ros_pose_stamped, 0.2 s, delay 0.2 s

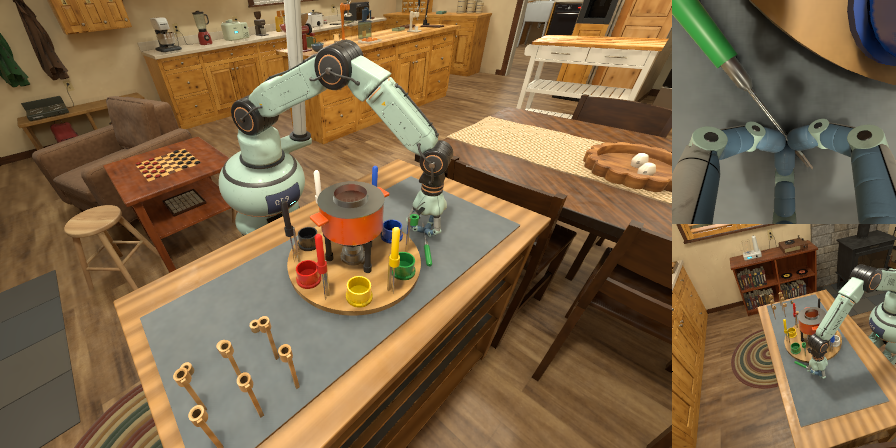R 556 204 9, 0 0 -100, -94 35 1, 2, tips 0 -7 133, 11 6 132, -6 4 133. Base. Camera 973 -476 639, -62 49 -61, 65 75 -6
pose: {position: {x: 0.5556, y: 0.2037, z: 0.0093}, orientation: {x: 0.572, y: -0.820, z: -0.003, w: 0.001}}
gripper: {position: 0.0022}
thumb: {thumb_x: 0.0000, thumb_y: -0.0075, thumb_z: 0.1330}
index: {index_x: 0.0106, index_y: 0.0061, index_z: 0.1324}
middle: {middle_x: -0.0062, middle_y: 0.0044, middle_z: 0.1331}
base: {forward: 0.0000, left: 0.0000, turn_left: 0.000}

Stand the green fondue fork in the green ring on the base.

pose: {position: {x: 0.5546, y: 0.2160, z: 0.0137}, orientation: {x: 0.563, y: -0.826, z: 0.000, w: -0.002}}
gripper: {position: 0.0001}
thumb: {thumb_x: 0.0000, thumb_y: -0.0033, thumb_z: 0.1294}
index: {index_x: 0.0039, index_y: 0.0027, index_z: 0.1290}
middle: {middle_x: -0.0011, middle_y: 0.0003, middle_z: 0.1286}
base: {forward: 0.0000, left: -0.0001, turn_left: 0.000}
